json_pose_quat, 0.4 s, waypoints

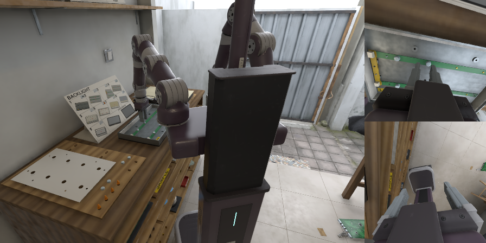R 335 -103 152, 0 0 -100, 0 -100 0, 94. L 481 322 54, 1 0 -100, 87 -49 1, 26. Base. Camera -607 278 637, 85 -16 -50, -19 -98 -1
{"right": {"position": [0.335, -0.103, 0.152], "rotation": [0.001, 1.000, 0.000, -0.001], "gripper": 0.094}, "left": {"position": [0.481, 0.322, 0.054], "rotation": [0.003, 0.863, 0.506, 0.003], "gripper": 0.026}, "base": [0.000, 0.000, 0.000]}

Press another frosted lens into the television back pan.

{"right": {"position": [0.334, -0.103, 0.152], "rotation": [0.000, 1.000, 0.000, -0.001]}, "left": {"position": [0.395, 0.353, 0.081], "rotation": [0.002, 0.862, 0.506, 0.001]}}
